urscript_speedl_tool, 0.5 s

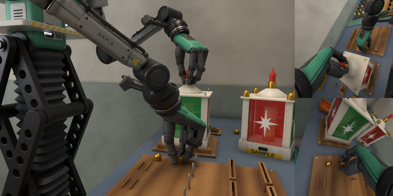R 74 204 524, 0 100 0, 75 0 66, 8, tips 15 34 124, 23 58 125, 6 57 125, -10 43 56, -22 42 51. L 118 33 679, 1 100 0, -54 1 84, 12, tips 15 -32 124, 24 -57 125, 6 -60 125, -10 -43 56, -22 -42 51. Base. Camera 1028, 0 13 99, 100 0 0

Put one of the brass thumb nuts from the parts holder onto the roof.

speedl(in_tool([0.000, 0.000, -0.064, 0.00, 0.00, 0.00]), a=5) # right
rq_move(255) # right
set_thumb([0.000, 0.000, 0.000]) # right
set_index([0.000, 0.000, 0.000]) # right
set_middle([0.000, 0.000, 0.000]) # right
set_ring([0.000, 0.000, 0.000]) # right
set_little([0.000, 0.000, 0.000]) # right
speedl(in_tool([0.000, 0.000, 0.000, 0.00, 0.00, 0.00]), a=5) # left
rq_move(220) # left
set_thumb([-0.003, 0.028, 0.008]) # left
set_index([0.005, -0.017, 0.005]) # left
set_middle([0.000, -0.015, 0.006]) # left
set_ring([0.000, 0.000, 0.000]) # left
set_little([0.000, 0.000, 0.000]) # left
set_base([0.000, 0.000, 0.000])
